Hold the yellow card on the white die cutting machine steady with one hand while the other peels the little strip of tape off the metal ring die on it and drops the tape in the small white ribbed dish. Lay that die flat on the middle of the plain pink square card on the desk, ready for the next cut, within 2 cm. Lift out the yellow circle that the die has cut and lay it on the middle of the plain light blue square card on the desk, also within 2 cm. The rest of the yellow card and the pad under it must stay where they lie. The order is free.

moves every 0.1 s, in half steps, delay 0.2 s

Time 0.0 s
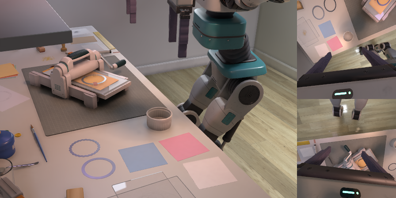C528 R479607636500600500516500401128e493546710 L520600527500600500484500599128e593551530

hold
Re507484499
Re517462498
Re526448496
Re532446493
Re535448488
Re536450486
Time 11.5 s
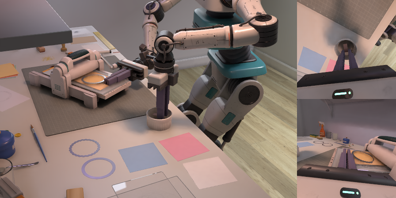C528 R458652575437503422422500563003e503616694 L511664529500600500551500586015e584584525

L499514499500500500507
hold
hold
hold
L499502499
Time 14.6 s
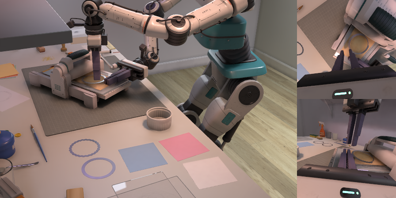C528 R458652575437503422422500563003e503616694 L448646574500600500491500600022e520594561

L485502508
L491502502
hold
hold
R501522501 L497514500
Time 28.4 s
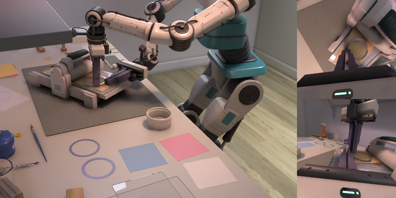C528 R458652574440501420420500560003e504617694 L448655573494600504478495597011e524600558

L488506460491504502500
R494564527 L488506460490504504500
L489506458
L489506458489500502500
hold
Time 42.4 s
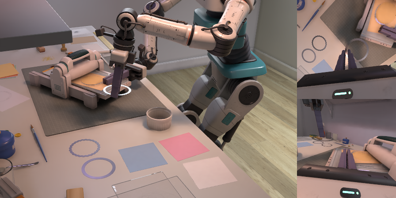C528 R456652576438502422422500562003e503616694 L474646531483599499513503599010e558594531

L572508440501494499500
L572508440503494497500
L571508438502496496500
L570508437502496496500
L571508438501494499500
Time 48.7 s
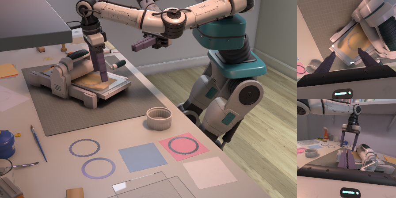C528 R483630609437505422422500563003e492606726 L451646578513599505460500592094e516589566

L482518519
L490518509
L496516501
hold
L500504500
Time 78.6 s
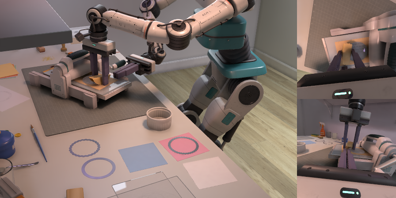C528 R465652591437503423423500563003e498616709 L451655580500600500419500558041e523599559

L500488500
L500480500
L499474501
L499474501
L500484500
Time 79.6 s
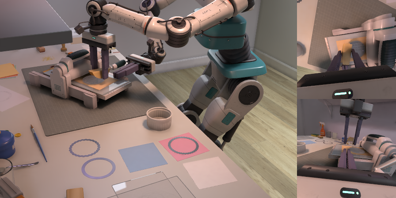C528 R465652591437503423423500563003e498615709 L451649580499600500419500558041e522596558

R501486501 L521502454
R504466504 L526502442
R513450518 L532502428
R528448534 L538504417
R537456547 L541504411
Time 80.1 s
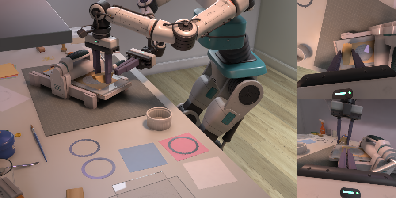C528 R467646593437510423423501563003e495610712 L457649566499600500419499558041e530597550

R543464553e488480543 L540502410e548490457
R541472552 L540504410500500497500e546484461
R537476544 L540502410e546488467
R531480537500500500500 L540502410500500500500
R525484531 L543502410
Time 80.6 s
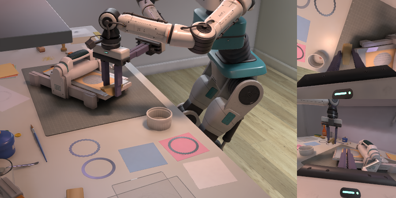C528 R478636606437510423423500563003e492605723 L469650542500600500419500558041e543594539

R519488524 L543504410
R513490518 L540504410
R508494509 L540502410
L540502410
L540502410
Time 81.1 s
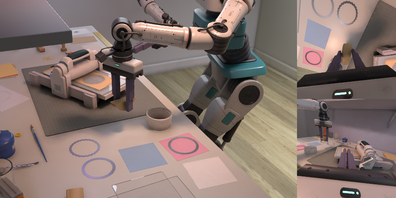C528 R482633612437510423423500563003e492604728 L480650517500600501419499559041e553592533

L540502410
L540504410
L540510413
L533528427
L523546445
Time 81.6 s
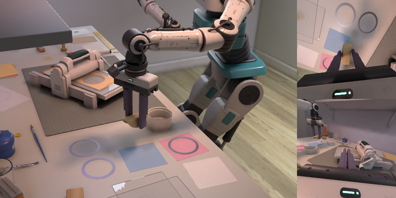C528 R482633612437510423423500563003e492604728 L491652492500600501419499559041e555589531

L512556468
L506558486
L502554496
L499546499
L500534500
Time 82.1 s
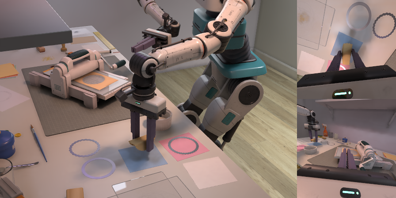C528 R482633612437510423423500563003e492604728 L495666484500600501419499559041e550593534

L500524500
L500516500
L499510501
L499512501
L500518500
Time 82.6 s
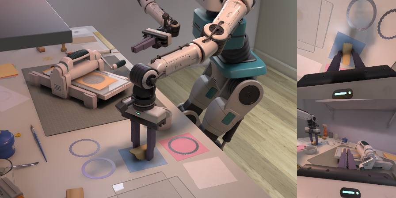C528 R482633612437510423423500563003e492604728 L495671484500600500419500558042e549595535

L499526501
L499534501500500500512
hold
hold
hold
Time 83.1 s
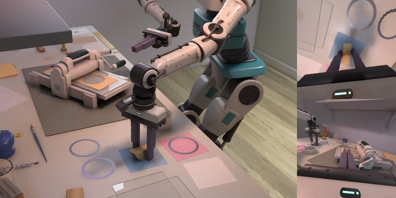C528 R483633613437510423423500563003e492604728 L495671484500600500419500558041e548595536

L494534505501500499515
hold
hold
hold
L487534509501502499516
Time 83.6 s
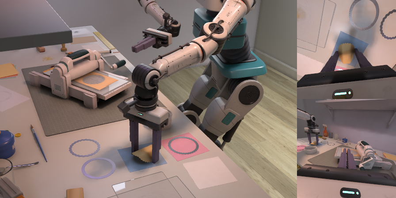C528 R483633613437510423423500563003e492605728 L497671483500600500419500558066e548595536

hold
L497534503500500500515
hold
L491534508501502499500
hold
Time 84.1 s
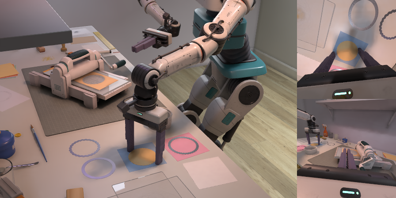C528 R483633612437510423423500563003e492605728 L496671483500600500419500558098e548595536

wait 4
R496504496
R495506494
R495506491
hold
hold
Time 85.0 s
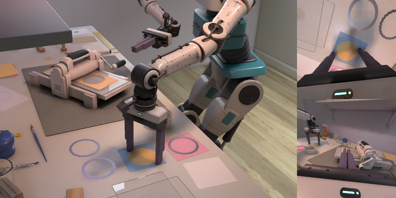C528 R482633612437510423423500563003e492605728 L496671483500600500419500558098e548595536

R496504496
hold
L494532505
L497526503
L499516501
L499506501
L499492501
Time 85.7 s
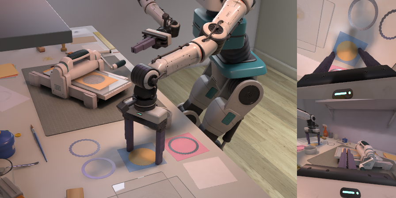C528 R482633612437510423423500563003e492605728 L496671483500600500419500558098e548595536

L499472501
L497450503e516476488
L492436510
L485430522
L477434531
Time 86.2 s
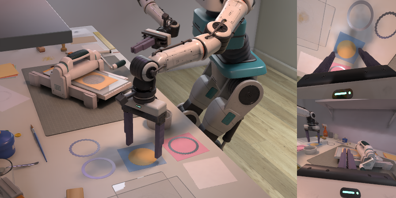C528 R482633611437510423423500563003e492605728 L495662484500600500419500559098e552591533

L476442536
L476452536
L478462533
L480470529
L483478520
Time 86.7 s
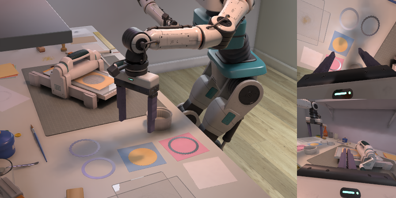C528 R482633611437510423423500563003e492605728 L489646493500600500419500559098e552587532

L489484515
L494490508
hold
L499500501
hold
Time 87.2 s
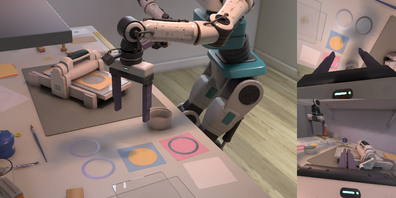C528 R482633611437510423423500563003e492605728 L486642497500600500419500559098e551586532

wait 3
L503500500
hold
hold
L500500500
hold
R500502500500500500540
R500502500500500500540
R500500500500500500540
R500500500500500500540
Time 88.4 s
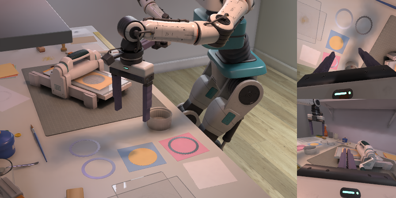C528 R482634611437510423423500563003e492605728 L486642497500600500419500559098e551586532

R500500500500500500533
hold
hold
hold
hold
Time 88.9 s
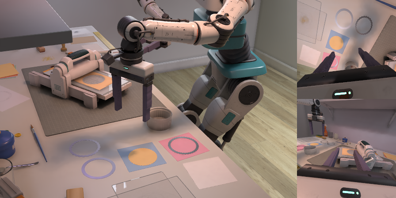C528 R482634611437510423423500563059e492605728 L486642497500600500419500559098e551586532

hold
R501498501
R504496504
hold
hold
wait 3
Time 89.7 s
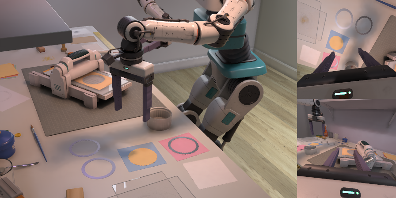C528 R482633612437510423423500563059e492605728 L486642497500600500419500559098e551586532

hold
hold
hold
hold
hold
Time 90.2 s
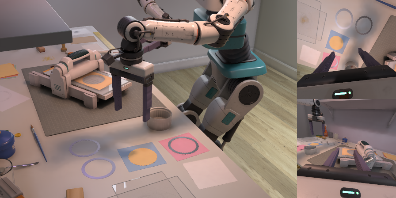C528 R482633612437510423423500563059e492605728 L486642497500600500419500559098e551586532

done
